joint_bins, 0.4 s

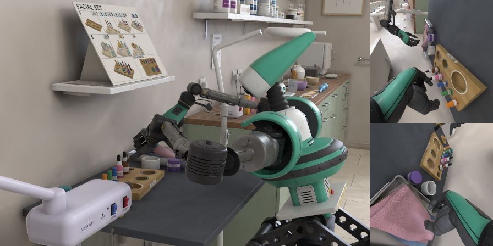R joints 104 62 -71 98 -87 72 130, 615 -261 892, 34 -28 -90, 25 95 -20, 26, tips 15 26 124, 21 68 125, 4 67 125, -13 67 122, -27 70 109. L joints 116 80 -90 131 76 -40 -39, 554 182 910, 74 11 -66, -14 99 1, 23, tips 15 -20 124, 15 -74 126, 6 -43 74, -10 -40 66, -21 -39 60. Torso joints 110. Base. Camera -240 1652 1343, 38 -91 -18, -92 -39 2

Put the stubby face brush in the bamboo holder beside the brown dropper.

128 128 128 128 128 128 128 69 128 128 128 128 128 128 128 128 128 128 128 128 128 128 128 124 167 134 123 214 128 23 62 128 128 128 128 128 128 128 128 128 128 128 128 128 128 128 128 128 128 128
